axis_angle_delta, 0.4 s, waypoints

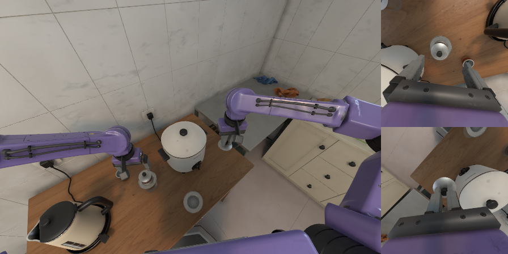R 439 -200 1063, 0 0 -100, 0 100 0, 16. L 409 191 974, 0 -1 -100, 0 100 -1, 94. Base. Camera 128 -10 1521, 67 -8 -74, -12 -99 0

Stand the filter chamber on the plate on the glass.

right position: 0.0 0.0 0.0; gripper: 0.9
left position: 5.4 10.3 -3.4; rotation: 0.98 0.09 0.17 0.5
base: 0.0 0.0 0.0
